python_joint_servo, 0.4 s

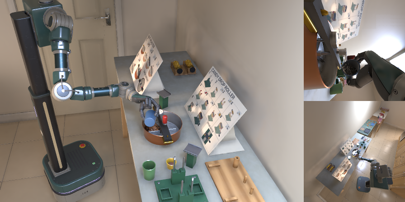R joints -25 31 18 99 -52 -66 46, 296 -632 141, -28 -84 -47, 74 -50 45, 50, tips 16 12 125, 24 78 125, 7 76 125, -10 43 56, -22 42 51. Torso joints 846. Base. Camera -322 -1600 1048, 44 69 -58, 84 -54 0
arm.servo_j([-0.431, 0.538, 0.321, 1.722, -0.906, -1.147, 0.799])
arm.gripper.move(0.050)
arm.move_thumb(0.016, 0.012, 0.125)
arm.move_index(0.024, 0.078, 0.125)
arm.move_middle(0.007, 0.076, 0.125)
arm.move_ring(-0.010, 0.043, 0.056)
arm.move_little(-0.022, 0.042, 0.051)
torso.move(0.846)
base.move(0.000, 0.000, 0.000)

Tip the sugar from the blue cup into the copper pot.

arm.servo_j([-0.433, 0.600, 0.236, 1.709, -0.911, -1.191, 0.621])
arm.gripper.move(0.036)
arm.move_thumb(0.016, 0.032, 0.122)
arm.move_index(0.023, 0.069, 0.124)
arm.move_middle(0.006, 0.066, 0.122)
arm.move_ring(-0.011, 0.043, 0.055)
arm.move_little(-0.021, 0.041, 0.051)
